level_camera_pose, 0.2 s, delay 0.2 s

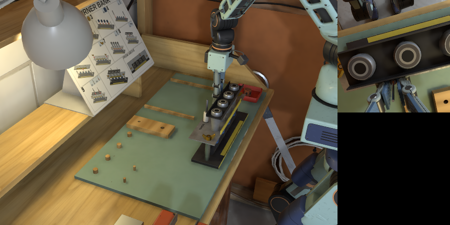R 179 711 1238, 1 100 0, -41 0 -91, 11. Base. Camera 835, 1 53 85, 100 -2 0
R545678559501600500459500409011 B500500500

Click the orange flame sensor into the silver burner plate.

R545681559501600500459500409000
